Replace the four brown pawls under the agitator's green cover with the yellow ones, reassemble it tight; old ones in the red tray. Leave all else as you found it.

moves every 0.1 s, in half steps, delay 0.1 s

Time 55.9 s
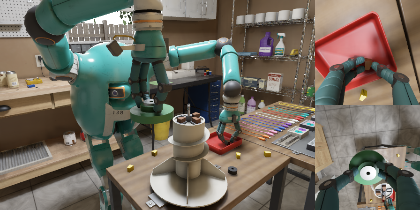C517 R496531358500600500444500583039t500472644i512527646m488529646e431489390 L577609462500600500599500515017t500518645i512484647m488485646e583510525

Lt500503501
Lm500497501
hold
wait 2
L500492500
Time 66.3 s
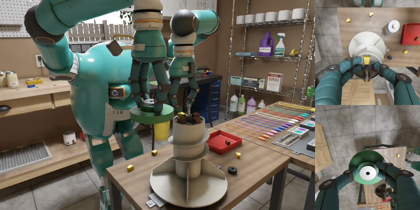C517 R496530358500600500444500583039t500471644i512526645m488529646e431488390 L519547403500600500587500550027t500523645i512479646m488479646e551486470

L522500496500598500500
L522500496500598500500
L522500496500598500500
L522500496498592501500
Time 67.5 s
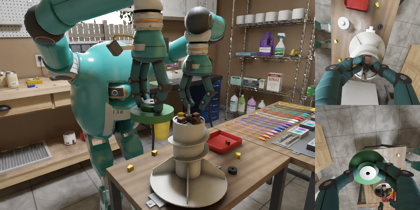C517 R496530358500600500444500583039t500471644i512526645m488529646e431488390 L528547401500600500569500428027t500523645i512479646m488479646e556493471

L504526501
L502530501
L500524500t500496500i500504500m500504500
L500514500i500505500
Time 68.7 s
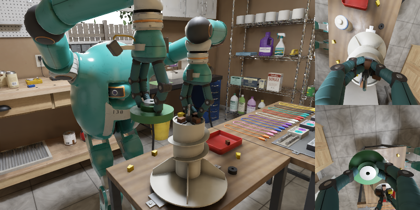C517 R496530358500600500444500583039t500471644i512526645m488529646e431488390 L528553401500600500570500428013t500516646i512486647m488486647e558496471

Lt500490496i500508497m500504498
Lt500488496i500510497m500507497
L500498500
L500488500
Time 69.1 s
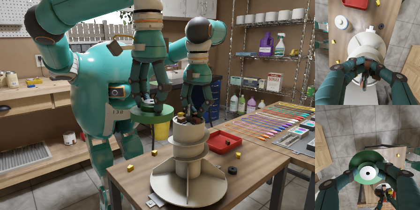C517 R496530358500600500444500583039t500471644i512526645m488529646e431488390 L528553401500600500570500428010t500514645i512486647m488488646e558496471

L501478502i500510496
L506466509500496500500
L514466523500490500500
L530502550500478500500
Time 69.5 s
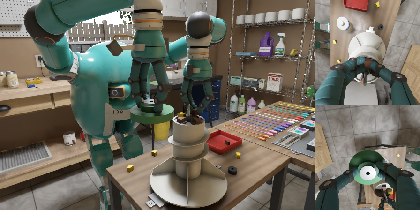C517 R496530358500600500444500583039t500471644i512526645m488529646e431488390 L529548402500600500570500429010t500514645i512487647m488488646e558494472

L546544573502468499500e554504564
L552564581502466499500e557510574
L551566584500464500500
L551568584500464500500
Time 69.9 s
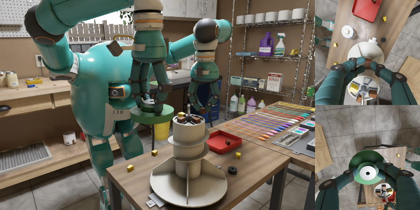C517 R496531358500600500444500583039t500471644i512526645m488529646e431488390 L539556418500600500585500448010t500514645i512487647m488488646e571495490

L550566582500466500500
L553566583500464500500
Rt500527490i500481494 L553566583502464499500
L550566582502464499500
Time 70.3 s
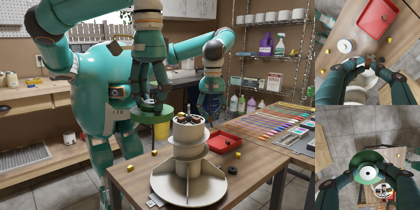C517 R496530358500600500444500583039t500471644i512526645m488529646e431488390 L551571437500600499596500473010t500514645i512487647m488488646e579501508

L550566582500464500500
L551566584500466500500e512512584
L550566582500466500500
L547560577500468500500
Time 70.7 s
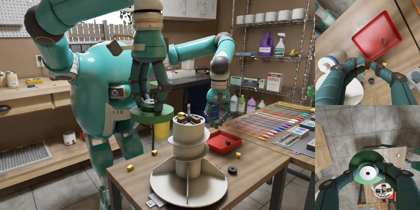C517 R496530358500600500444500583039t500471644i512526646m488529646e431488390 L561584453500600500600500497010t500514645i512487647m488488646e582504522

L543554569502470499500
L531538548502478499500
L518524528500488500500
L510512516500494500500
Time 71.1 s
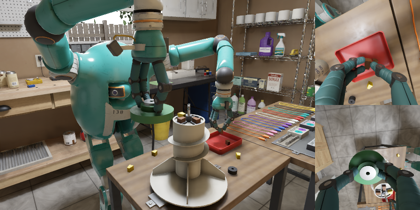C517 R496530358500600500444500583039t500471644i512526646m488529646e431488390 L570596468500600500598500519010t500514645i512487647m488488646e582507536

L506506509500496500500
L503502503
hold
hold
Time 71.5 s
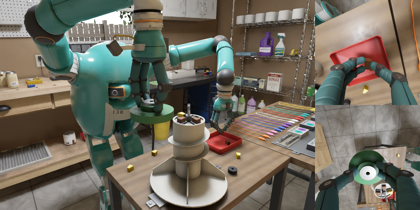C517 R496530358500600500444500583039t500471644i512526646m488529646e431488390 L571598470500600500598500522010t500514645i512487647m488488646e582507537

L499516498
L499532498
L499536498
L500532500
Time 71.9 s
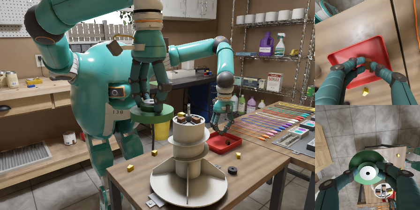C517 R496530358500600500444500583039t500471644i512526646m488529646e431488390 L571602469500600500598500522010t500514645i512487647m488488646e583509535

L500530500
L500526500t500493497i500507497m500504498
L500514500t500497499i500502499m500502499
Lt500501500i500499500m500499500
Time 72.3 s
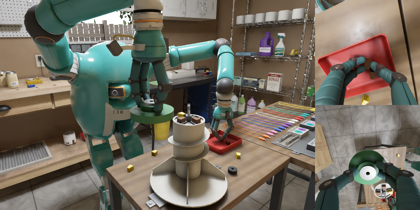C517 R496530358500600500444500583039t500471644i512526646m488529646e431488390 L571608469500600500598500522010t500515645i512487647m488488646e583511533

Lt500502500i500498500m500498500
Lt500503500i500497500m500497500
Lt500504500i500496500m500496500
Lt500506500i500494500m500494500
Lt500504500
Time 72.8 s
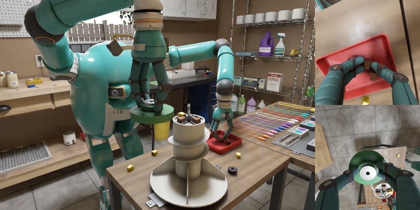C517 R496530358500600500444500583039t500471644i512526646m488529646e431488390 L571608469500600500598500522018t500519645i512483647m488484646e583511533

Li500497500m500496501
hold
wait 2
L500498500
L500486500
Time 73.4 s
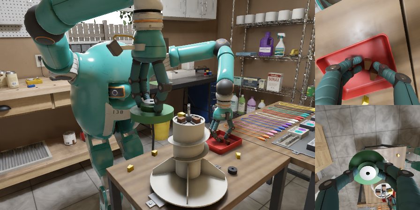C517 R496530358500600500444500583039t500471644i512526646m488529646e431488390 L571608469500600500598500522026t500522645i512479647m488479647e583511533

L499472498t500501500m500499500
L500462485500504500500
L504458468500508500500e499486480
L510474435500516500500e502496446
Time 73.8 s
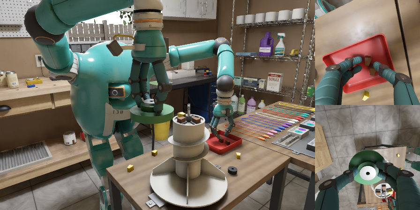C517 R496530358500600500444500583039t500471644i512526646m488529646e431488390 L571602467500600500598500520027t500522645i512479647m488479647e583508532

L516494403500524500500e504510412
L517504390500526500500e499518401
L519500390500526500500e493518401
L516502403500524500500e487518412
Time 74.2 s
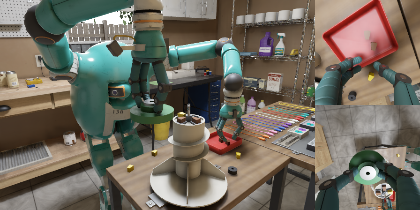C517 R496531358500600500444500583039t500471644i512526646m488529646e431489390 L575600446500600500600500503027t500523645i512479647m488478647e582511512

L513502414498520501500
L509500438498514499500
L504506466500510500500
L503498481
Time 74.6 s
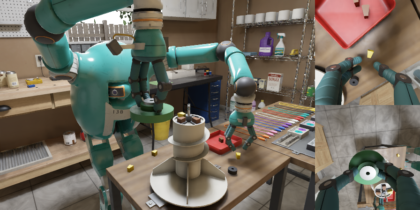C517 R496531358500600500444500583039t500471644i512526646m488529646e431488390 L577600430500600501599500489027t500523645i512479647m488478647e580515499

L504500491499502498500
hold
hold
hold
